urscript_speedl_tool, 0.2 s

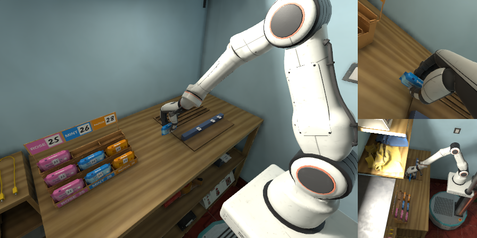R -33 584 722, -1 100 4, -68 -4 73, 17, tips 22 47 177, 33 86 179, 9 85 178, -14 61 79, -31 59 72. Base. Camera 1493, 2 59 81, 100 -4 0

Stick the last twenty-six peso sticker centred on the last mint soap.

speedl(in_tool([0.185, 0.223, 0.055, 0.10, 0.05, 0.06]), a=5)
rq_move(251)
set_thumb([0.000, 0.000, 0.000])
set_index([0.000, 0.000, 0.000])
set_middle([0.000, 0.000, 0.000])
set_ring([0.000, 0.000, 0.000])
set_little([0.000, 0.000, 0.000])
set_base([0.000, 0.000, 0.00])
